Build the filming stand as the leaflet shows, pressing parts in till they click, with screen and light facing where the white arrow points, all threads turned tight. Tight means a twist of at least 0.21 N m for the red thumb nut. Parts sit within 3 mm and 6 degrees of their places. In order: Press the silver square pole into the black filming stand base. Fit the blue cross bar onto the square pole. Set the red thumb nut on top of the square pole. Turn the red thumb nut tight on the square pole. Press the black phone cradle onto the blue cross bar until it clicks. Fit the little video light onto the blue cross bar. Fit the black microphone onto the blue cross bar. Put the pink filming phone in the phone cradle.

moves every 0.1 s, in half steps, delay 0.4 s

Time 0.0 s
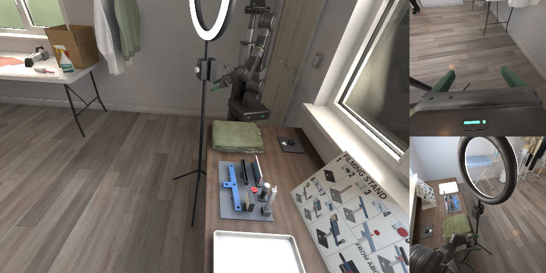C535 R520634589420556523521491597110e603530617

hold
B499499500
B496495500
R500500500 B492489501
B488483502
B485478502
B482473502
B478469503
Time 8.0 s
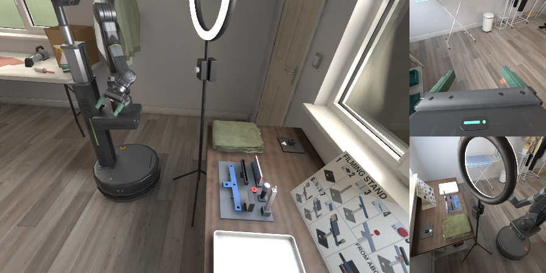C535 R376634478462556426409491540110e364530568

B509438519
B509435520
B510433520
B510431521
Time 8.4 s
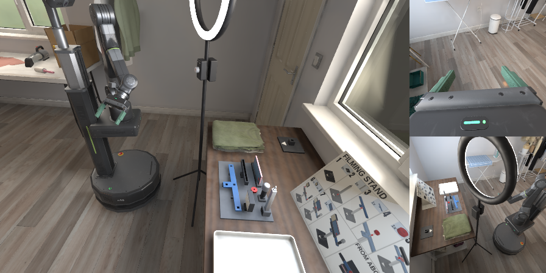C535 R386634457466556425407491535110e370530546

B510429522
B510427522
B511426522
B511426523
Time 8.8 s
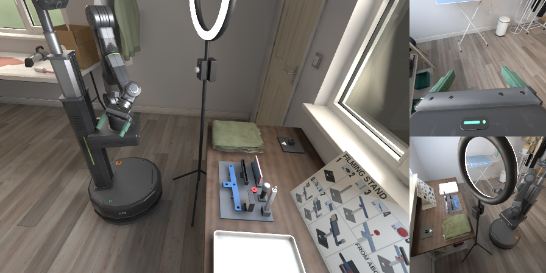C535 R400634432470556423405491530110e378530520

B511426523
B510426523
B510427523
B511427522
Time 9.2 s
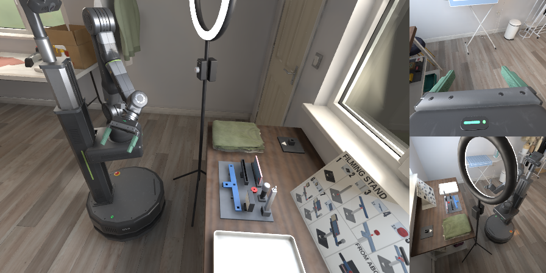C535 R417634405476556421403491523110e389530492

B511428522
B510429522
B509432521
B509434520
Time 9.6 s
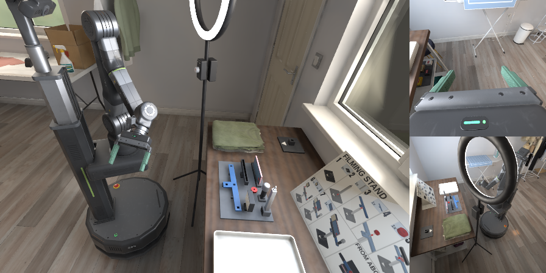C535 R436634379481556419402491516110e402530464

B509436519
B509438519
B509441518
B508445517
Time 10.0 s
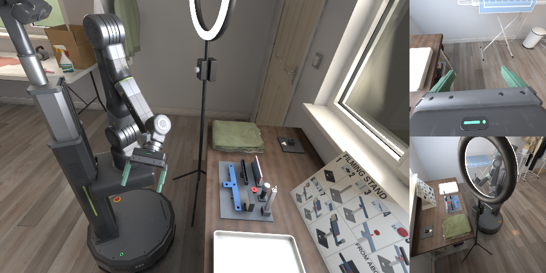C535 R456634355486556418401491510110e417530437

B507449516
B506453515
B506456513
B505460512
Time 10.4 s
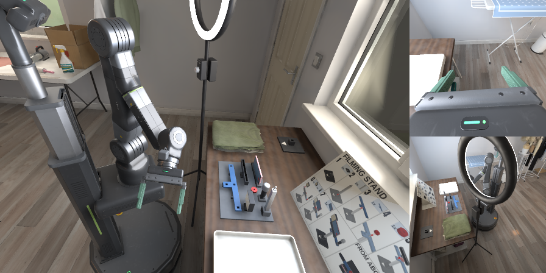C535 R475634336491556418401491504110e431530415

B505465511
B504470509
B503474507
B502479506
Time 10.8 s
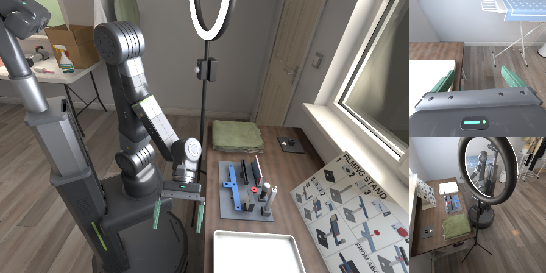C535 R489634322495556417400491500110e443530399

B502484505
B502490504
B501495502
hold
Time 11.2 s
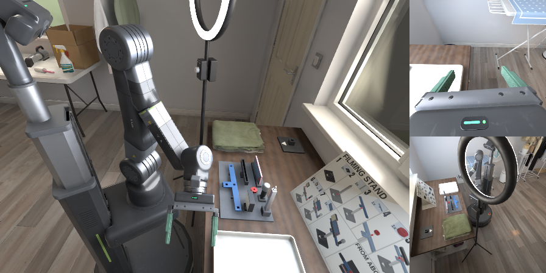C535 R499634313497556417400491497110e451530388

hold
hold
hold
B503501496
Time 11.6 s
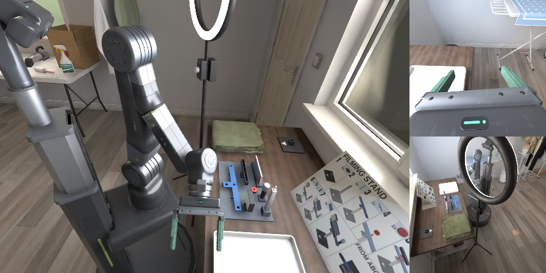C535 R502634311498556417401491497110e454530384

B511502483
B522504466
B532506451
B539508441
B542508435
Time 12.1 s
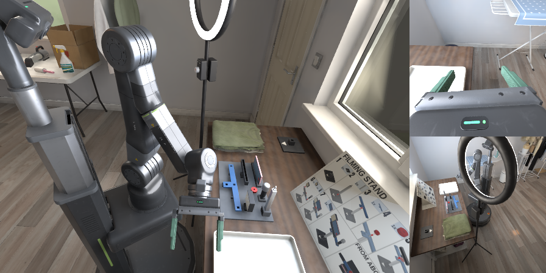C535 R502634311497556417400491497110e454530385

B542508435
B538507440
B531506451
B522504466
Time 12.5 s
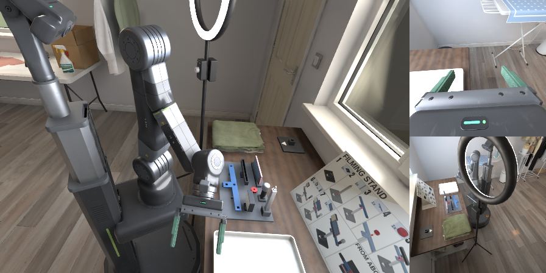C535 R501634311486556418401491510110e464530390

B510502484
hold
hold
hold
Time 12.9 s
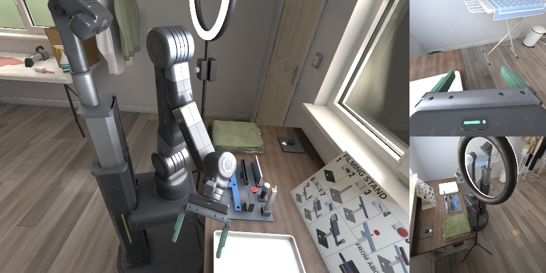C535 R501634311472556422404490528110e479530396

hold
R508502509503504495460
R515506516508508488460
R524510524511510482460
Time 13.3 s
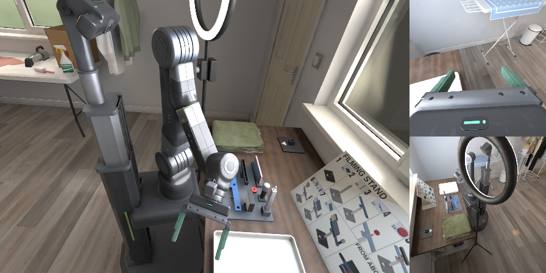C535 R501634311470556423405491530110e481530396

R530516534514514477500
R535518539516516475460
R537516538518516473476
R537516538520518472500
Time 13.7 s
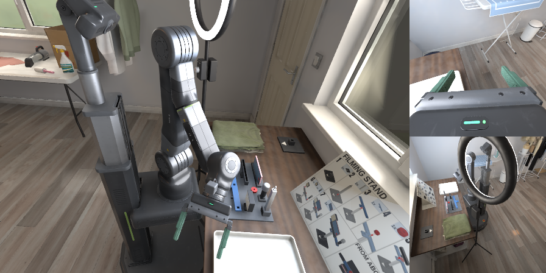C535 R502635312470559425406494533110e480530397

R537516540520518472500
R539516540518516473500
R537516540517516471500
R539516538519518470500
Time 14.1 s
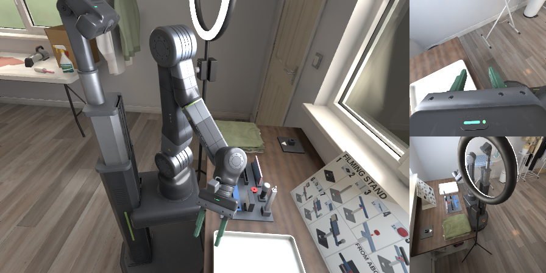C535 R510638320474573436410506543050e479530399

R539514538520518472500
R541514540520518472500
R539514540520516472500
R539514538518516473500
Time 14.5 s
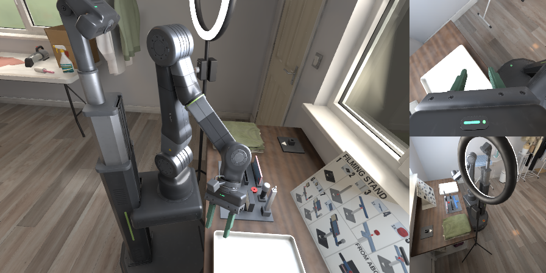C535 R518642329484585450419518556050e477530401

R541514540518518473500
R541514540519518470500
R541512538519516470500
R539512538518516473500
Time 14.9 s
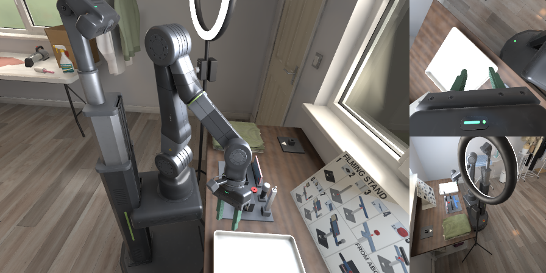C535 R526645337497593464432524569050e475530401

R541512540518518473500
R541510540520518472500
R541510538519516470500
R541510538517516471500
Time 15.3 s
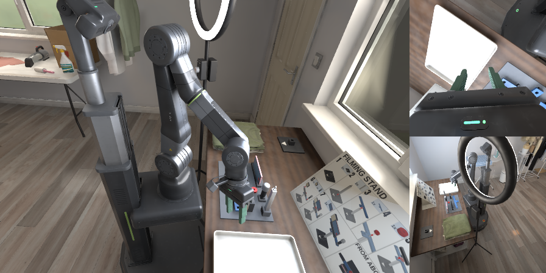C535 R535648345513596476447527581050e475530402

R541510538518516473500
R541510538520516472500
R540510536520518472500
R540508536518518473500
